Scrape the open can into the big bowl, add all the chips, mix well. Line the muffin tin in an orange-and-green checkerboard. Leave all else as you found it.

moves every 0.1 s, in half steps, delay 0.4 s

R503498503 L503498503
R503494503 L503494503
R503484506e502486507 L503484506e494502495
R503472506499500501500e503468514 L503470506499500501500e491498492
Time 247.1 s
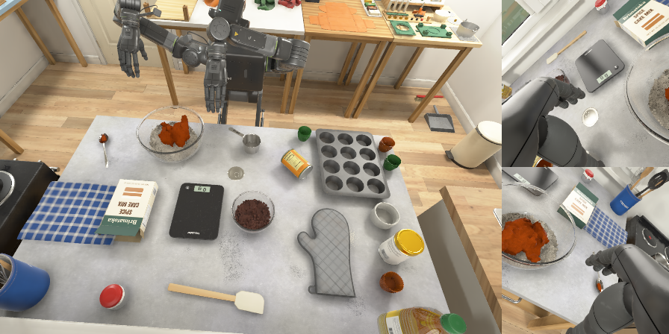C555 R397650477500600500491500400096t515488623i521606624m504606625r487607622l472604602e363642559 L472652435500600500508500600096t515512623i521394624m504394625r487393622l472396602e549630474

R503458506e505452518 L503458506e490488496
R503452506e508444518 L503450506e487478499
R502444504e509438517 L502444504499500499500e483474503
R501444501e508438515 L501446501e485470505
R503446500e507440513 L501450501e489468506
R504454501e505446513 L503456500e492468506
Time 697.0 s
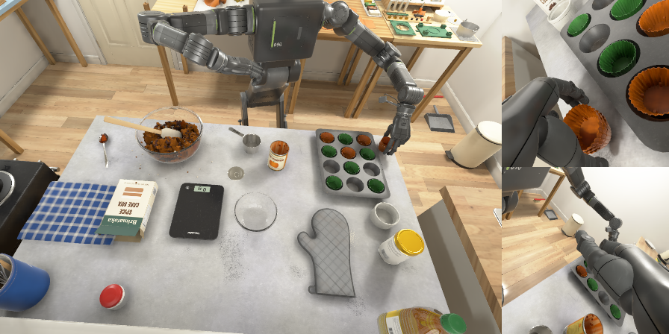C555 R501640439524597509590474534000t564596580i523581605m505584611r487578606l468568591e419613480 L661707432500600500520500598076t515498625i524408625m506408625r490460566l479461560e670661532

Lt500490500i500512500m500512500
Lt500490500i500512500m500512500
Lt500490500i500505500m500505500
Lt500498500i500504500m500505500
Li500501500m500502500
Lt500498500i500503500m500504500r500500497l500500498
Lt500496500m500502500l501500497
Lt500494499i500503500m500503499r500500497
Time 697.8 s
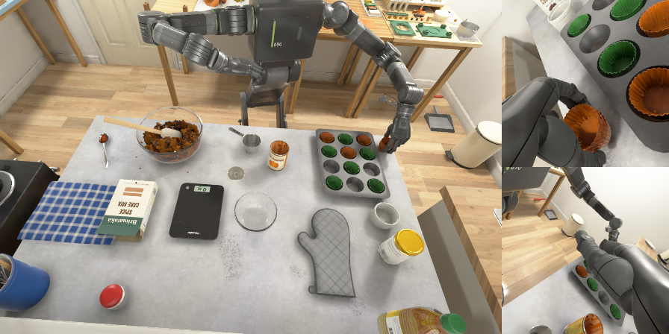C555 R501640439524597509590474534000t564596580i523581605m505584611r487578606l468568591e419613480 L661707432500600500520500598054t515488625i524419625m506419625r490460566l479461560e670661532

Li500503500r500500497l501499497
Lt501494499m500503499r500500497
Li500504500l500500498
Lr500499498l500499498
hold
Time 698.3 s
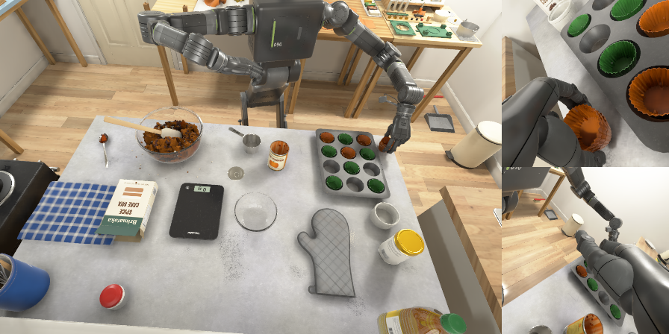C555 R501640439524597509590474534000t564596580i523581605m505584611r487578606l468568591e419613480 L661707432500600500520500598053t515489624i524421625m506421625r490460563l479461557e670661532

L499494501
L499478501
L500458500
L496430496500498500500
L484420485500490500500
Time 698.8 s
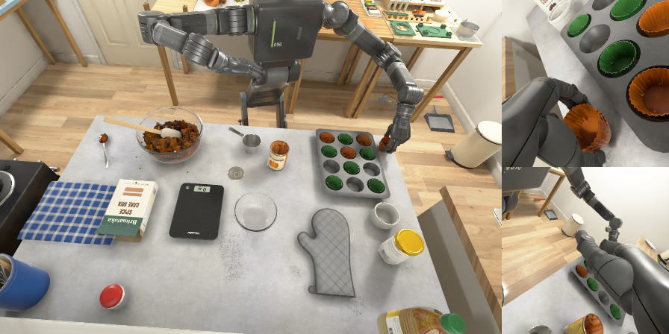C555 R501640439524597509590474534000t564596580i523581605m505584611r487578606l468568591e419613480 L661707432500600500520500598053t515489624i524422626m506421625r490459559l479459554e670661532

L459432456500476500500
L436460431500466500500
L420478413500458500500
L420484410500456500500
L417486410499454499500
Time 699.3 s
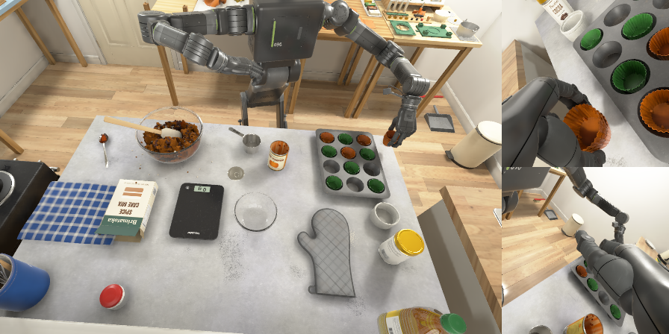C555 R501640440524597509590474534000t564596580i523581605m505584611r487578606l468568591e419613480 L658692428500600500512500599053t515489624i524422626m506421625r490459559l479459554e670658528

L420484413499454499500
L420484413499454499500
L421484415500456500500
L420486413500456500500e401474398
L420486413500456500500e392460401
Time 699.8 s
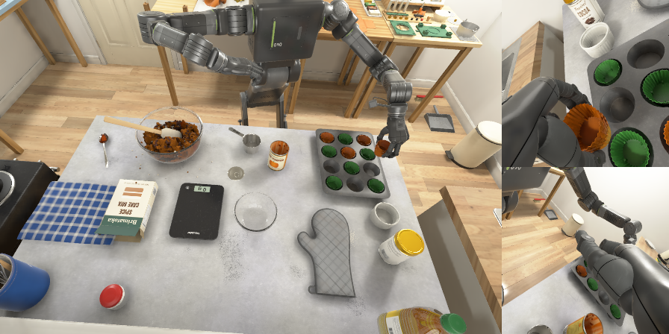C555 R501640439524597509590474534000t564596580i523581605m505584611r487578606l468568591e419613480 L638688406500600500475500597053t515489624i524422626m506421625r490459559l479459554e655663502

L421486412499456499500
L428488424499460499500
L456492456499476499500
L485496486
hold
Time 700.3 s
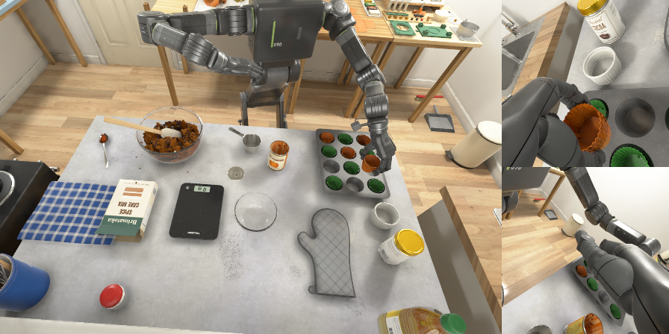C555 R500640439524597509590474534000t564596580i523581605m505584611r487578606l468568591e419613480 L618685384499600501441499581053t515489624i524422626m506421625r490459559l479459554e630656477

hold
hold
hold
hold
L500498503
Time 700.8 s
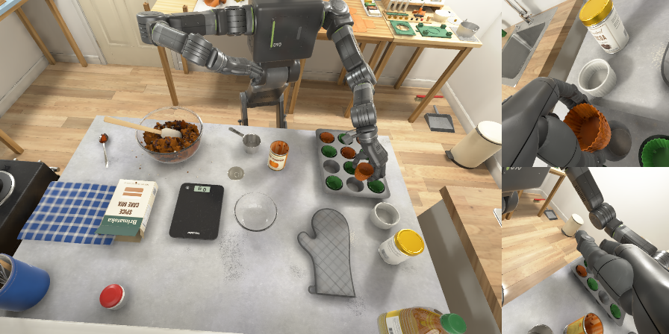C555 R501640439524597509590474534000t564596580i523581605m505584611r487578606l468568591e419613480 L612684378500600500433500574053t515489624i524422626m506421625r490459559l479459554e620651471

hold
hold
hold
L502528504
L503560506
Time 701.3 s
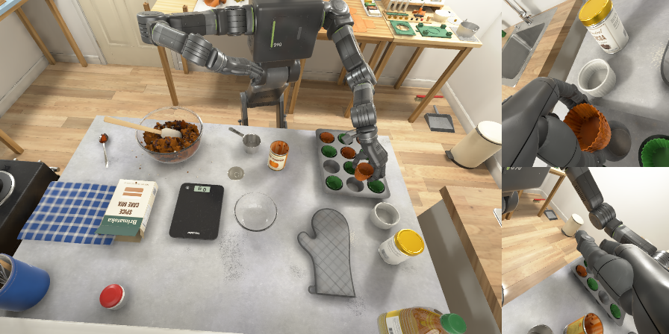C555 R500640439524597509590474534000t564596580i523581605m505584611r487578606l468568591e419613480 L612684378500600500433500574053t515489624i524422626m506421625r490459559l479459554e620651471

L504578507
L504570504
L500556503
L500542503
L500524503
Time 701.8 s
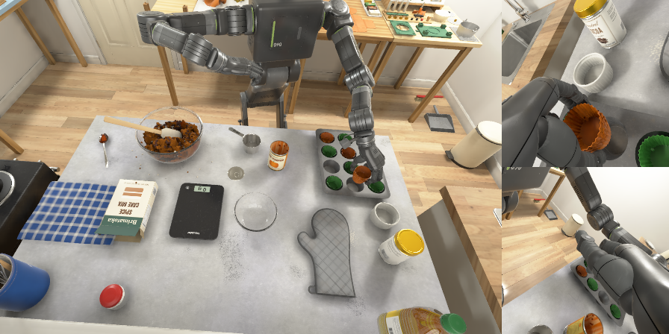C555 R500640439524597509590474534000t564596580i523581605m505584611r487578606l468568591e419613480 L612694379500600500433500574053t515489624i524422626m506421625r490459559l479459554e620656473

hold
hold
hold
hold
hold
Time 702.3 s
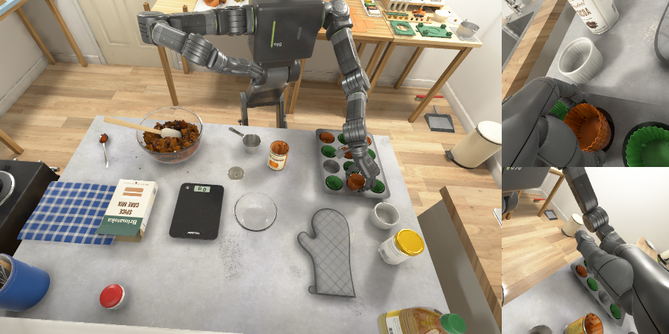C555 R500640439524597509590474534000t564596580i523581605m505584611r487578606l468568591e419613480 L612703379500600500433500574053t515489624i524422626m506421625r490459559l479459554e618659474

L504496504
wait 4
Lt500497500i500502500m500501500
Lt500501500i500501500m500501500
Li500499500m500499500
Lt500501500i500498500m500498500
Lt500502500i500497500m500497500
Lt500503500i500497500m500497500
Lt500506500i500491500m500492500r500500502l500500502
Lt500504500r500500503l500500503
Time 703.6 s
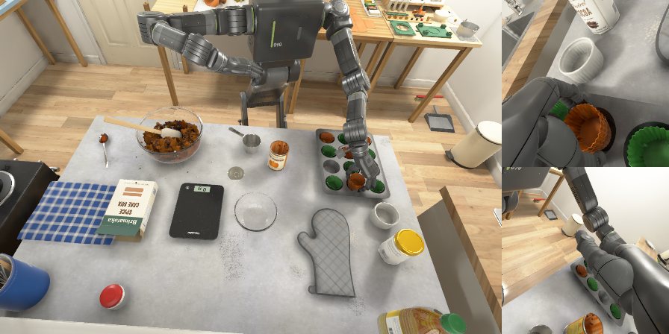C555 R500640439524597509590474534000t564596580i523581605m505584611r487578606l468568591e419613480 L613703379500600500433500574055t515491624i524421626m506420625r490459559l479459554e618659474

Lt500502500r500500504
hold
Lr500500502l500500502
Lr500500502
L501492501l500501501
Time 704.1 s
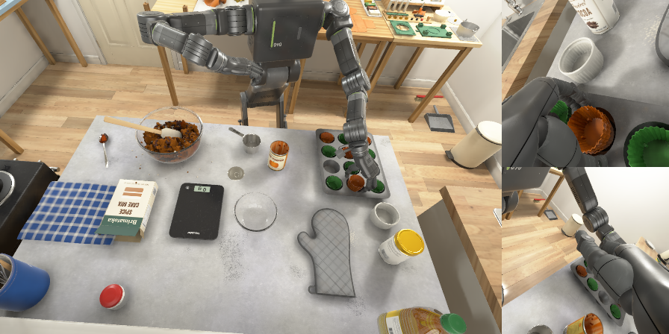C555 R500640439524597509590474534000t564596580i523581605m505584611r487578606l468568591e419613480 L613703379500600500433500574069t515496624i524411626m507412625r490459562l478459556e618659474

L501480501l500501501
L503476503r500501501
hold
hold
Ll501501501
hold
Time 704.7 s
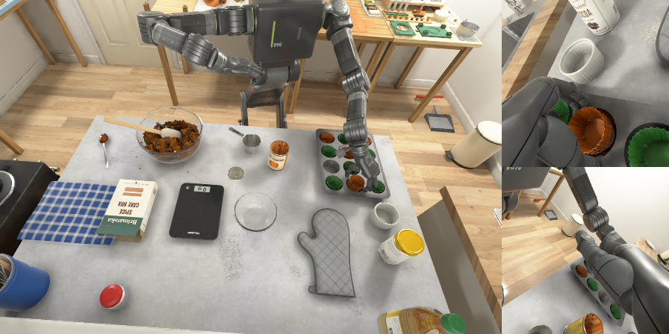C555 R500640439524597509590474534000t564596580i523581605m505584611r487578606l468568591e419613480 L612701379500600500433500574070t515496624i524411626m507411625r490459565l478460558e619658474

Lt500498500i499499499m500501500
Lt500494500i499504499m500506500
Lt500494500i500510500m500510500
Lt500494500i500506500m500505500
Lt500495500i500506500m500505500
Lt500495500i500504500
Lt500499500i500501500m500501500
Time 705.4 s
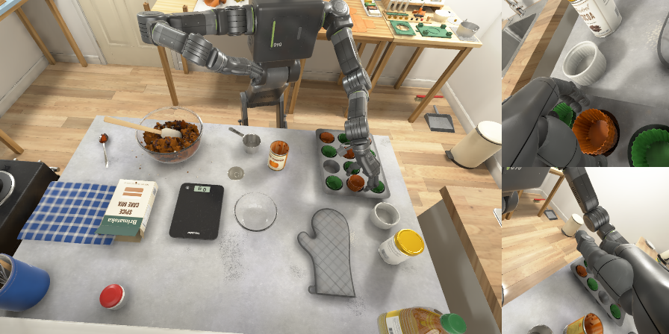C555 R500640439524597509590474534000t564596580i523581605m505584611r487578606l468568591e419613480 L613700379500600500433500574063t515492624i523413625m507415625r490460566l479461560e619658474

Lt500494500i500502500m500502499r500499498l500500498
Li500501500r500500497
Lt500493500i500503500m500503500l501500497
Lm500504500r500500497
Lr500500497l500500498
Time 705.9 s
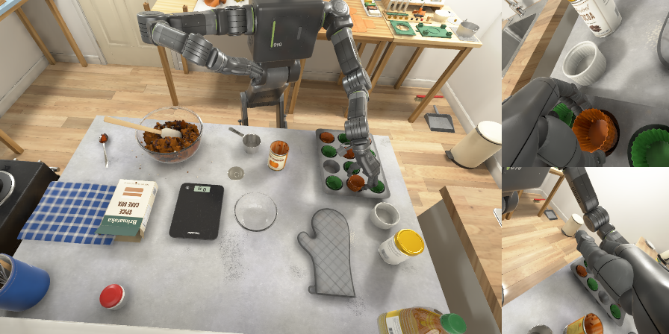C555 R500640439524597509590474534000t564596580i523581605m505584611r487578606l468568591e419613480 L613700379500600500433500574055t515489624i524419625m507419625r490460566l479461559e619658474

Ll500499498
L500490503
L500476503r499499498l500499499
L499458504
L495446511
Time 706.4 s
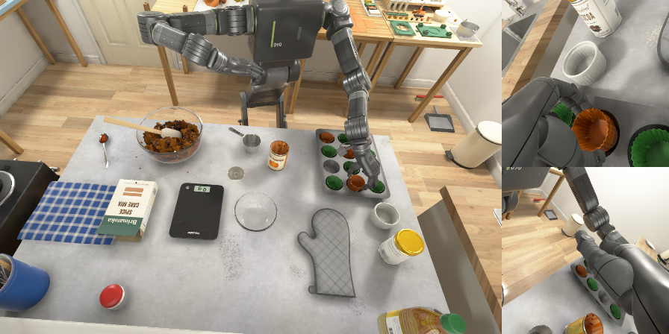C555 R500640439524597509590474534000t564596580i523581605m505584611r487578606l468568591e419613480 L613700379500600500433500574053t515488624i524420625m507420625r490460561l479461556e619658474

L474454533e517500505
L448476561e519524518
L430500580e514544526
L423510587e502548527
L434520575
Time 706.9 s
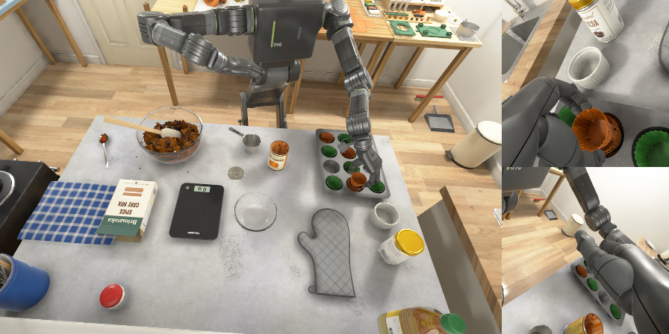C555 R500640439524597509590474534000t564596580i523581605m505584611r487578606l468568591e419613480 L612692380500600500433500574053t515488624i524420625m507420625r490459559l478460554e621657474

L451534555
L473550532
L489556514
L500544506
L503522503
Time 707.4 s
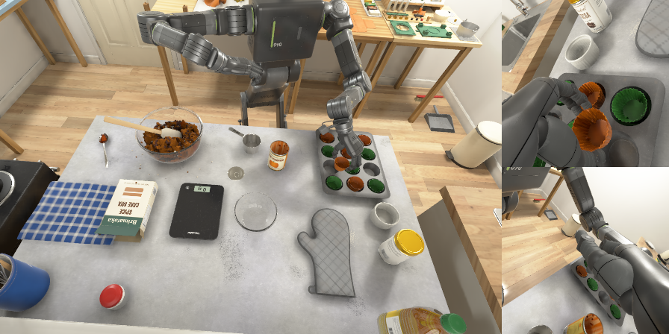C555 R500640439524597509590474534000t564596580i523581605m505584611r487578606l468568591e419613480 L596693398500600499433501574053t515488624i524420625m507420625r490459559l478460554e622667480

hold
hold
hold
Lt501495500m500503500r500499499l500500499
Lt500498500i500501500m500501500r500499500l500500499
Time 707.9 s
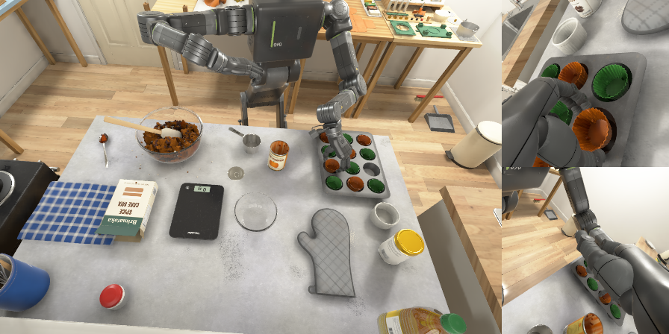C555 R500640439524597509590474534000t564596580i523581605m505584611r487578606l468568591e419613480 L593703400500600500433500574053t515488624i524420625m507420625r490459559l478460554e621671483

Lt500501500i500499500m500499500r500501500l500500501
Lt500501500r500501500l500500501
Lt500502500i500498500m500498500
Lt500502500i500497500m500497500
Lt500505500i500494500m500494500r500500501
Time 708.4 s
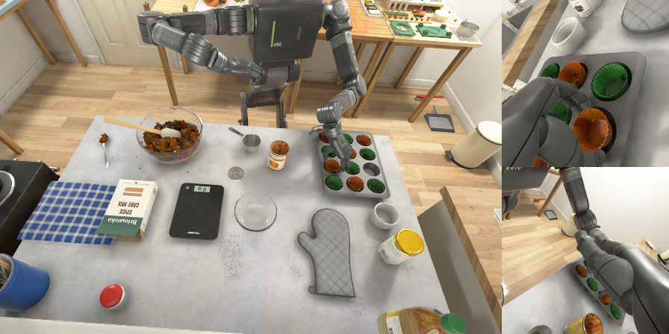C555 R500640439524597509590474534000t564596580i523581605m505584611r487578606l468568591e419613480 L593703400500600500433500574055t515489624i524419625m507419626r490459559l478460554e621671483

Lt500505500i500494500m500494500r500500502l501500502
Lr500501503
Lr500501503
Lr500501503l500500502
hold
L501496501r500500502l500500502
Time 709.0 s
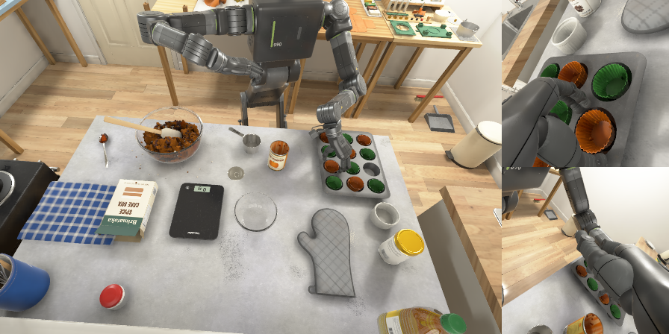C555 R500640439524597509590474534000t564596580i523581605m505584611r487578606l468568591e419613480 L593703400500600500433500574067t515494625i524412625m507412626r490460561l478460555e621671483

L503476500
L508456494r500499501
L530458471r500499501l500501501
L554476446
L572492430
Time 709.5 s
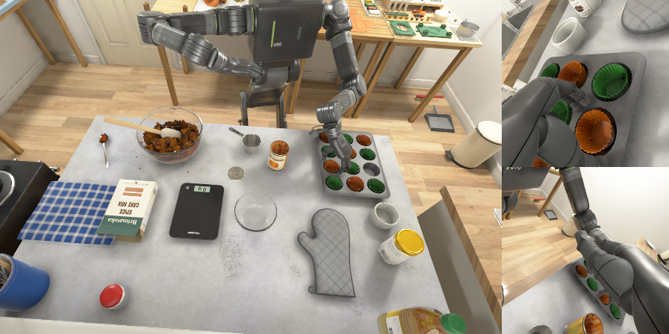C555 R500640439524597509590474534000t564596580i523581605m505584611r487578606l468568591e419613480 L593702400500600500433500574069t515495624i524412625m507412626r490461565l478460558e621671482

L573496426l501500500
L567506432
L555514445
L534526466
L514530488
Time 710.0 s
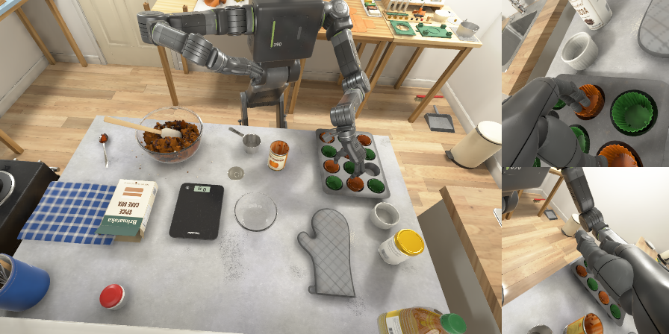C555 R500640439524597509590474534000t564596580i523581605m505584611r487578606l468568591e419613480 L605697387500600501433499574069t515495624i524412625m507412626r490460566l478461559e621662477

L503524500
hold
hold
hold
Lt500498500i500502500m500502500
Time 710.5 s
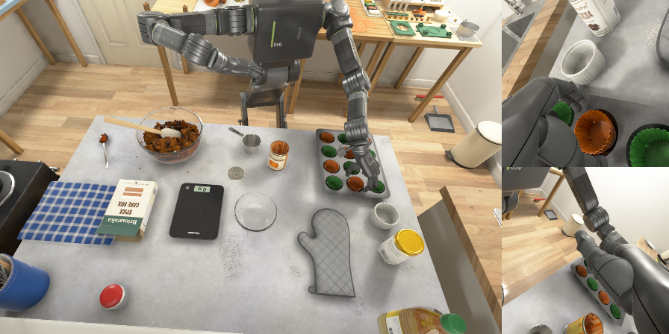C555 R500640439524597509590474534000t564596580i523581605m505584611r487578606l468568591e419613480 L613703379500600500433500574069t515495624i524412625m507411626r490460566l479460559e618659474

Lt500492500i500508500m500508500
Lt500499500i500501500m500501500
Lt500494500i499502500m500503499r500500499l500500499
Lt500497500i500504500m500504500r500500501l500501500
Lt500496500i500505500
Lt500496500i500505500m500505500r500500501l500500501
Lt500497500i499500500m500501500r500500499
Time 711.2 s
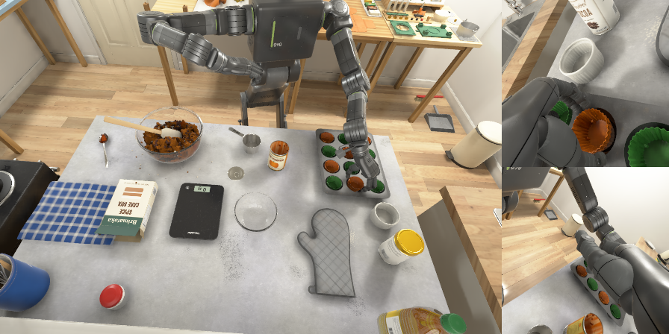C555 R500640439524597509590474534000t564596580i523581605m505584611r487578606l468568591e419613480 L613703379500600500433500574061t515491625i524415625m507415625r490460566l479460559e618659474

Lt500494500i500501500m500501499r500500497l500499498
Ll501500497
Lt500494499i500503499m500503499r500500497l501500497
Li500503500m500504500r500500497l501500498
L500496503r500500497l500500498
L500486503l500500498
